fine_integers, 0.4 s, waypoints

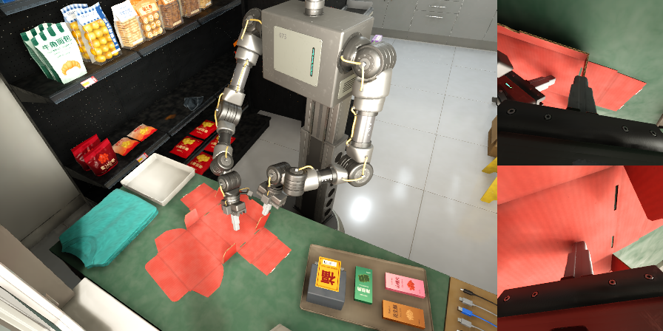R 523 53 17, 25 39 -88, -9 92 38, 0. L 419 125 97, 28 -10 -96, -9 99 -13, 0. Base. Camera 931 678 1073, -45 -57 -69, -74 67 -6
52290,5261,1741,-536,28125,5763,0,41943,12543,9660,-1482,28572,-1685,0,0,0,0

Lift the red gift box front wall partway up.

52027,5087,1135,-544,28275,5671,0,48214,13256,8898,-1540,29026,-1640,0,-6,0,-1
